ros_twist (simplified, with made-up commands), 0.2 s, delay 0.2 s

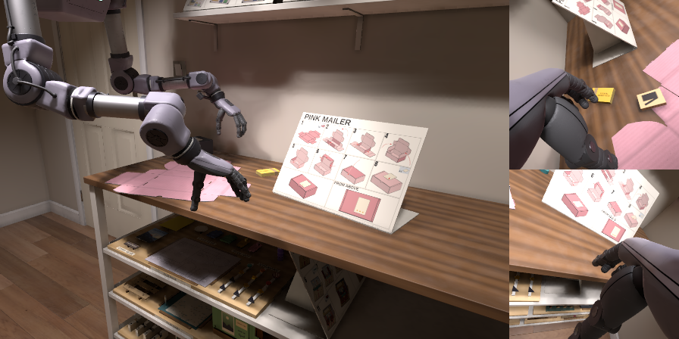R 500 -314 910, 9 5 -99, 86 50 10, 96, tips 15 -12 123, 26 105 124, 5 106 125, -16 106 122, -40 102 103. L 452 298 955, 0 0 -100, -94 33 0, 78, tips 15 0 124, 25 -92 126, 5 -94 125, -15 -94 122, -38 -93 108. Base. Camera 622 -1068 1217, -5 96 -29, 100 5 2

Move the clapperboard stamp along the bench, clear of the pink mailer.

right_twist: {linear: {x: 0.000, y: 0.000, z: 0.000}, angular: {x: 0.00, y: 0.00, z: 0.00}}
right_gripper: {position: 0.096}
right_thumb: {thumb_x: 0.000, thumb_y: 0.000, thumb_z: 0.000}
right_index: {index_x: 0.000, index_y: 0.000, index_z: 0.000}
right_middle: {middle_x: 0.000, middle_y: 0.000, middle_z: 0.000}
right_ring: {ring_x: 0.000, ring_y: 0.000, ring_z: 0.000}
right_little: {little_x: 0.000, little_y: 0.000, little_z: 0.000}
left_twist: {linear: {x: 0.054, y: -0.219, z: -0.143}, angular: {x: 0.02, y: -0.03, z: -0.63}}
left_gripper: {position: 0.066}
left_thumb: {thumb_x: 0.000, thumb_y: 0.006, thumb_z: 0.000}
left_index: {index_x: -0.001, index_y: 0.005, index_z: -0.003}
left_middle: {middle_x: 0.000, middle_y: 0.009, middle_z: 0.000}
left_ring: {ring_x: -0.001, ring_y: 0.006, ring_z: 0.000}
left_little: {little_x: 0.000, little_y: 0.000, little_z: 0.000}
cmd_vel: {linear: {x: 0.000, y: 0.000}, angular: {z: 0.00}}
